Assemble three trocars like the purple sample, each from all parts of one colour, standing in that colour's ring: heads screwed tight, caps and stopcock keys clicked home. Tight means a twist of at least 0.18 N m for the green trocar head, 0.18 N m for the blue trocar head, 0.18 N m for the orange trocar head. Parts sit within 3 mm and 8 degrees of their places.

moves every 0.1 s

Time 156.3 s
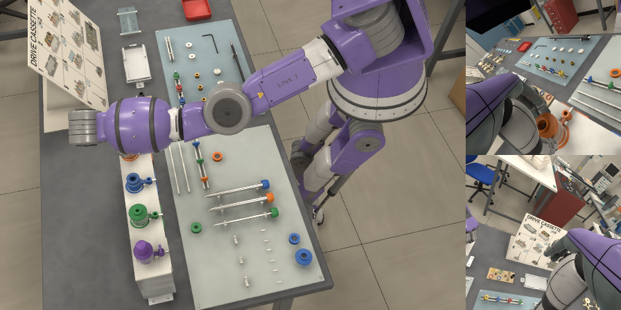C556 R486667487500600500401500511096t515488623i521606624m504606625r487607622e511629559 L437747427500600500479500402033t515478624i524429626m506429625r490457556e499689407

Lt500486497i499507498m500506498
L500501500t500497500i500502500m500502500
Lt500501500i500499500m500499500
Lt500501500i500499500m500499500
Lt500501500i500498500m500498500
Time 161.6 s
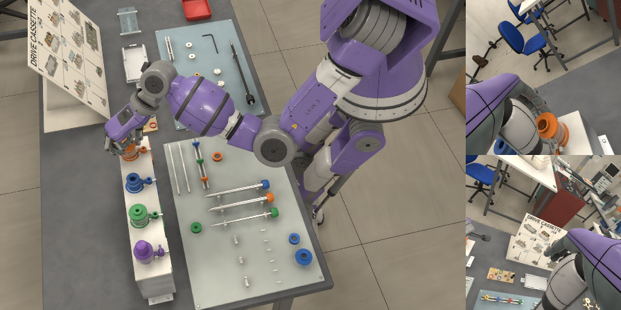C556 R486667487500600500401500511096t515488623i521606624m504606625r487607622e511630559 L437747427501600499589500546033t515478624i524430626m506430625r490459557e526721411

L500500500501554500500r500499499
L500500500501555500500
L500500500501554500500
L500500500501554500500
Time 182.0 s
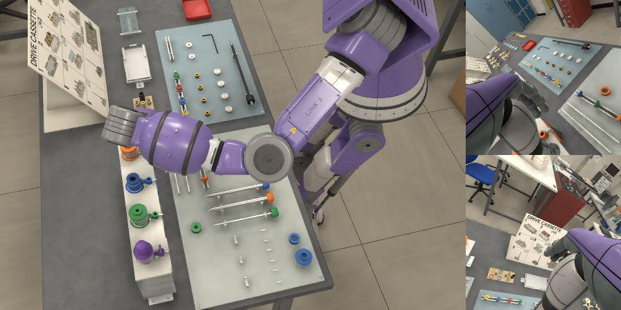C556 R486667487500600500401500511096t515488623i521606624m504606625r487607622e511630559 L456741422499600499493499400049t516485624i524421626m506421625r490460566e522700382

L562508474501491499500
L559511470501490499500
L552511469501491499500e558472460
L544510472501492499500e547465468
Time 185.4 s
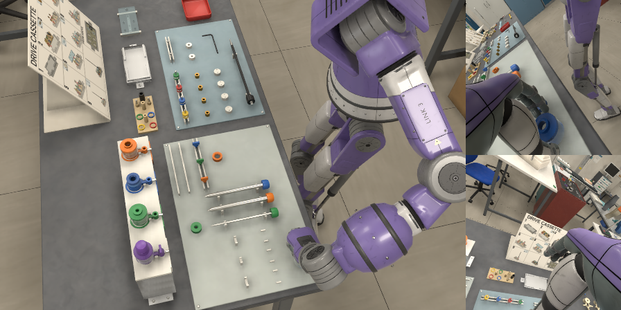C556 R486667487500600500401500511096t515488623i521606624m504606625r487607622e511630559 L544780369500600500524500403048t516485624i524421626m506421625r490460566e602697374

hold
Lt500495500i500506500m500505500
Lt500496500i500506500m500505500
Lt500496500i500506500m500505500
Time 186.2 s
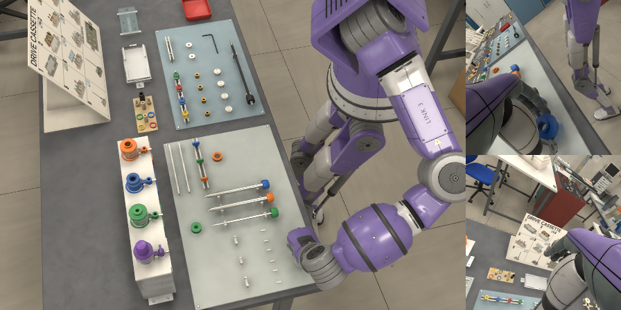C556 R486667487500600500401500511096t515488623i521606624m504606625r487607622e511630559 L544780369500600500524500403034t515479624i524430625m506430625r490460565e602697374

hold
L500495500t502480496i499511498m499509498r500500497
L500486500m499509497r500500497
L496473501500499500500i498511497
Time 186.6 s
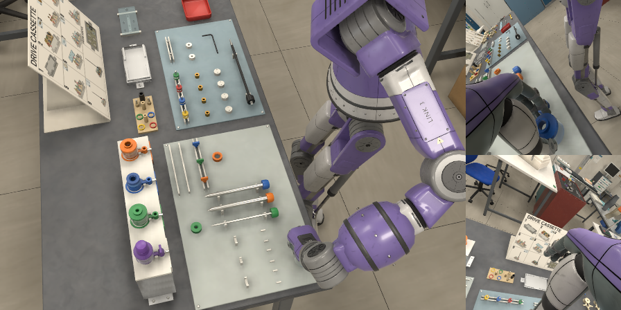C556 R486667487500600500401500511096t515488623i521606624m504606625r487607622e511630559 L544777369500600500524500403033t515478624i524430626m506430625r490460561e603696373

L490460504500498500500t502480495r500499497
L478456509500490500500t502479495i498512497m500509497
L466461515500475500500t502478494r500499497
L457470518500463500500r500499498
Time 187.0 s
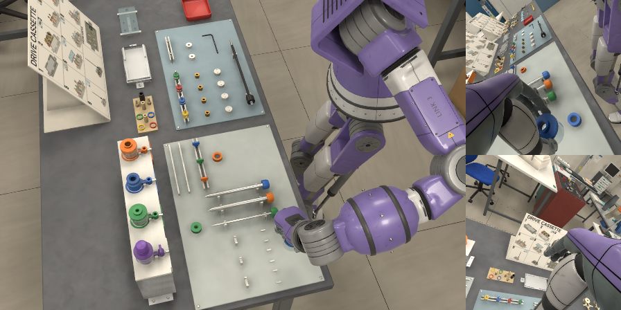C556 R486667487500600500401500511096t515488623i521606624m504606625r487607622e511630559 L534760373500600499545499411033t515478624i524430626m506430625r490459557e607691373

L455479518501458500500e506505507
L455483518501456501500e504508508
L459486517500456501500r500499499e501513510
L461487517500456501500e499521514
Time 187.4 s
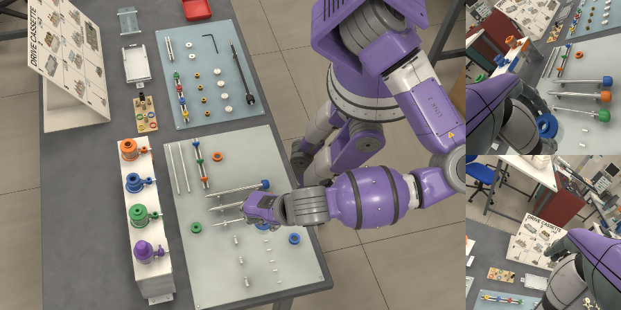C556 R486667487500600500401500511096t515488623i521606624m504606625r487607622e511630559 L517754379501600499588499453033t515478624i524430626m506430625r490457556e608694376

L461487517500456501500e491534520
L463489515500457501500e483541523
L463488515500456501500e470548528
L463487514499456501500e458550531
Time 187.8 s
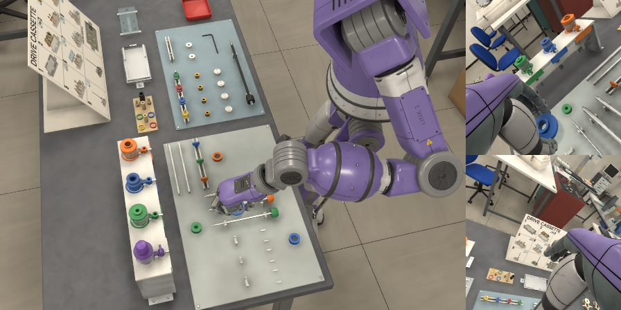C556 R486667487500600500401500511096t515488623i521606624m504606625r487607622e512629559 L502749386501600500599499512033t515478624i524430626m506430625r490457556e601710385

L464489514499455500500
L462487515499455501500
L463487515500456500500
L462488515500457500500
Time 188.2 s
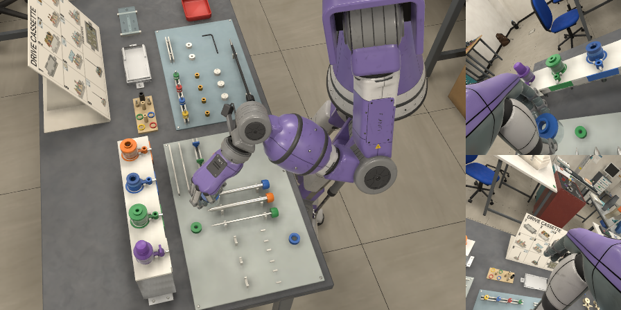C556 R486667487500600500401500511096t515488623i521606624m504606625r487607622e511629559 L487743391500600501573500568033t515478624i524430626m506430625r490457556e576727398

L461488516500457499500
L458489516499456499500
L455490515499456499500e418496558
L450493515499456500500e419485571
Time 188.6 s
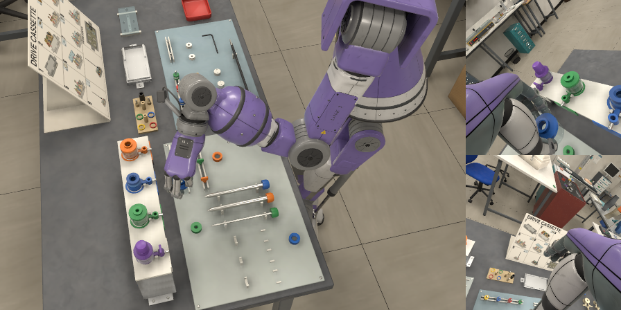C556 R486667487500600500401500511096t515488623i521606624m504606625r487607622e511629559 L470739396499600500520500598033t515478624i524430626m506430625r490457556e544730416

L445496517500457499500e421470569
L443498517499466499500e430459550
L446501515499481499500
L457505511499493500500
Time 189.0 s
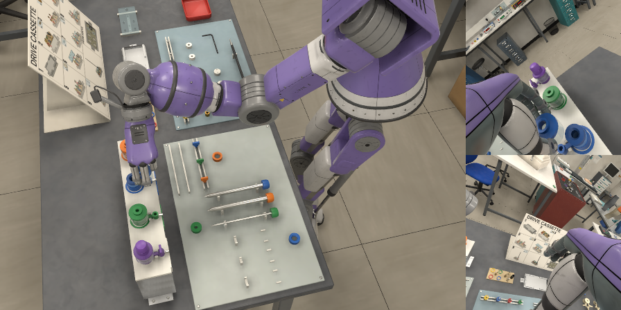C556 R486667487500600500401500511096t515488623i521606624m504606625r487607622e511629559 L448739402500600500480500598033t515478624i524430626m506430625r490457556e516716436

L473509506
L486509504
L495506502
hold
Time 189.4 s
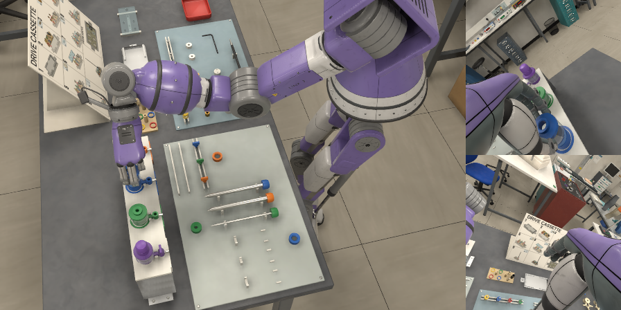C556 R486667487500600500401500511096t515488623i521606624m504606625r487607622e511629559 L442741404500600499480501598033t515478624i524430626m506430625r490457556e511711437

hold
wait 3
L499500500
L499501500
L500504500
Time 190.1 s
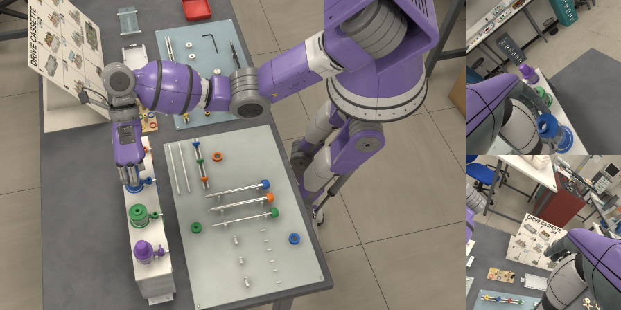C556 R486667487500600500401500511096t515488623i521606624m504606625r487607622e511629559 L442742404500600500480500598033t515478624i524430626m506430625r490457556e511711437

L500510500
L500515500
L500513500
L501508500t501479494
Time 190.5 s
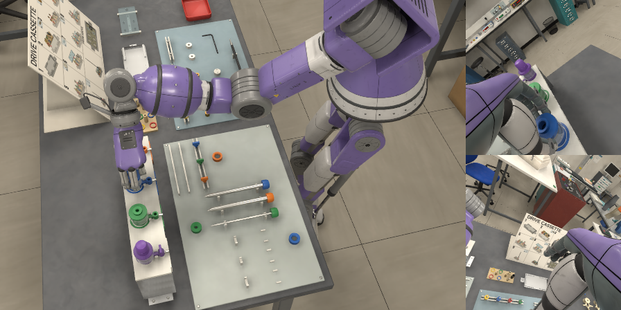C556 R486667487500600500401500511096t515488623i521606624m504606625r487607622e511629559 L442746404500600500480500598033t515478624i524430626m506430625r490457556e511712437

L500503500
hold
hold
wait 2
L500501500500521500500
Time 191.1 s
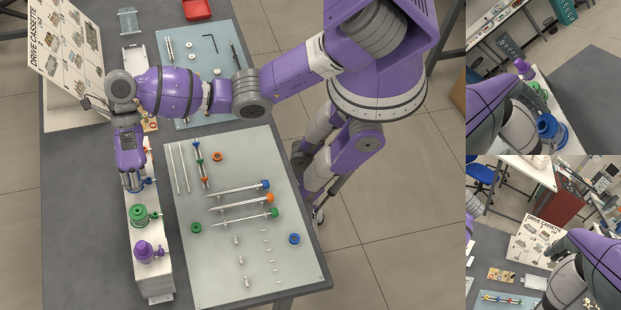C556 R486667487500600500401500511096t515488623i521606624m504606625r487607622e511629559 L442747404500600499480500598033t515478624i524430626m506430625r490457556e512712437

L500501500501543500500
L501501500500555500500e540533476
L500501499500556500500e538526451
L500501499500555500500e534516435
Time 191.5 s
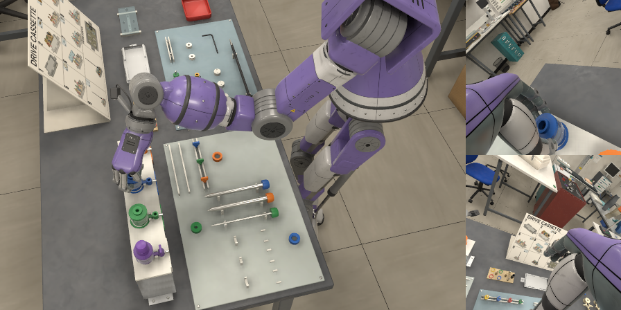C556 R486667487500600500401500511096t515488623i521606624m504606625r487607622e511629559 L442747404500600500544500590033t515478624i524430626m506430625r490457556e525723427

L500501500500557500500
L501501500501557500500e526500446
L501501500501556500500e520491445
L501501500501556500500
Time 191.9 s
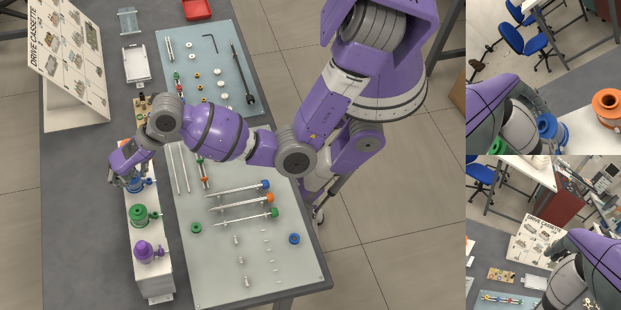C556 R486667487500600500401500511096t515488623i521606624m504606625r487607622e511630559 L442747404500600499595500532033t515478624i524430626m506430625r490457556e536724404

L501501500501556500500
L501501500501555500500
L500501500501555500500
L500501499501555499500e476474485
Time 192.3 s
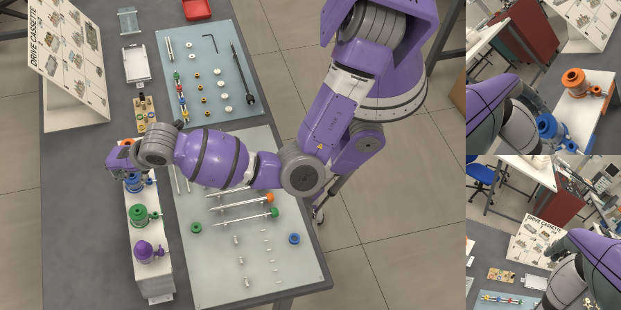C556 R486667487500600500401500511096t515488623i521606624m504606625r487607622e511630559 L442747404500600499590500456033t515478624i524430626m506430625r490457556e535714388

L500501499501556499500
L500501499501556500500
L500501499500555500500
L500501499500551500500
